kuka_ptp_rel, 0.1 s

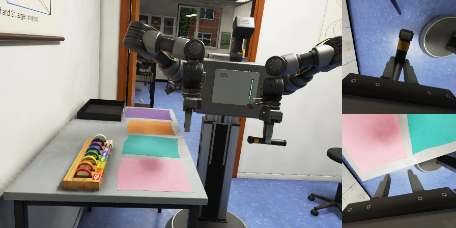R joints 120 36 -108 122 -77 21 85, 450 -237 162, 0 0 -100, -100 1 0, 44. L joints 118 11 -106 125 -69 8 113, 434 83 133, 17 -1 -98, -98 0 -17, 23. Torso joints 688. Base. Camera 1464 -311 464, -97 1 -25, -2 100 9

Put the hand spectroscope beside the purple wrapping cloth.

R: PTP_REL {A1 0.03, A2 0.01, A3 0.02, A4 0.07, A5 0.00, A6 0.00, A7 0.06}
L: PTP_REL {A1 0.02, A2 0.00, A3 0.02, A4 0.07, A5 -0.01, A6 -0.01, A7 0.07}
L: GRIP(17.2)
SET_base({forward -32.0, left 0.0, turn_left 0.00})
